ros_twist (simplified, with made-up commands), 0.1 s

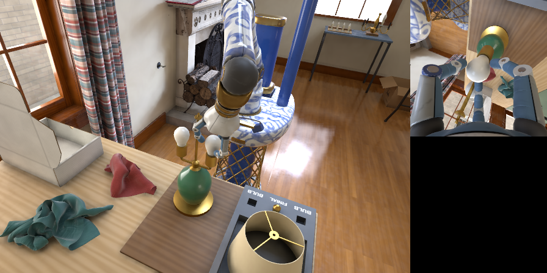R 502 25 288, -28 -25 -93, 93 -32 -20, 49, tips 0 -33 146, 28 16 146, -28 16 146. Base. Camera 1039 202 704, -76 -29 -58, -40 91 7

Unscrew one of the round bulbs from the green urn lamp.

twist: {linear: {x: 0.000, y: 0.000, z: 0.000}, angular: {x: 0.00, y: 0.00, z: 0.00}}
gripper: {position: 0.050}
thumb: {thumb_x: 0.000, thumb_y: 0.000, thumb_z: 0.000}
index: {index_x: 0.000, index_y: 0.000, index_z: 0.000}
middle: {middle_x: 0.000, middle_y: 0.000, middle_z: 0.000}
cmd_vel: {linear: {x: 0.000, y: 0.000}, angular: {z: 0.00}}
